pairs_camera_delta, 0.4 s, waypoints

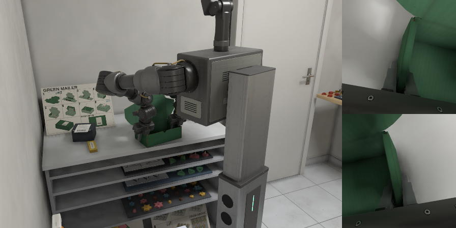R 15 94 1782, -23 72 66, 85 -19 50, 12. L -174 141 1673, -23 72 65, 84 -19 51, 10. Base. Camera 728, -1 -94 -34

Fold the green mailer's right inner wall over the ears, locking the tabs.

R: position x=-1 y=+17 z=+8 rotation rx=+3.4 ry=-1.1 rz=+1.9 grip=-4 | L: position x=+0 y=+12 z=+5 rotation rx=+2.6 ry=-0.2 rz=+1.5 grip=-1
